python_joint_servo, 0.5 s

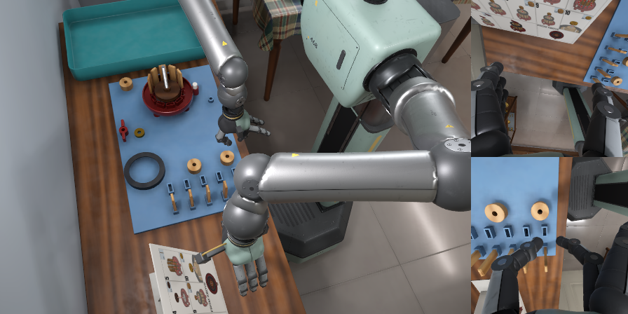R joints 99 13 -111 118 -68 3 16, 370 -16 165, -7 0 -100, -100 6 7, 19, tips 0 -19 145, 23 100 131, 0 18 147, -23 102 129. L joints -40 136 36 100 -70 31 -135, 532 360 347, 0 0 -100, 0 -100 0, 126, tips 0 76 145, 23 -74 147, 0 -74 147, -23 -74 147. Torso joints 805. Base. Camera 664 556 1183, -23 -44 -87, -91 40 4
right.servo_j([1.736, 0.221, -1.932, 2.051, -1.188, 0.060, 0.287])
right.gripper.move(0.019)
right.move_thumb(0.000, -0.019, 0.145)
right.move_index(0.023, 0.100, 0.131)
right.move_middle(0.000, 0.018, 0.147)
right.move_ring(-0.023, 0.102, 0.129)
left.servo_j([-0.698, 2.380, 0.635, 1.741, -1.219, 0.535, -2.354])
left.gripper.move(0.126)
left.move_thumb(0.000, 0.076, 0.145)
left.move_index(0.023, -0.074, 0.147)
left.move_middle(0.000, -0.074, 0.147)
left.move_ring(-0.023, -0.074, 0.147)
torso.move(0.805)
base.move(0.000, 0.000, 0.000)

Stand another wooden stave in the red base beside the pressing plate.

right.servo_j([1.668, -0.048, -1.901, 1.681, -1.182, 0.185, 0.277])
right.gripper.move(0.020)
right.move_thumb(0.000, -0.020, 0.145)
right.move_index(0.023, 0.103, 0.129)
right.move_ring(-0.023, 0.102, 0.130)
left.servo_j([-0.697, 2.381, 0.636, 1.742, -1.220, 0.536, -2.353])
torso.move(0.804)
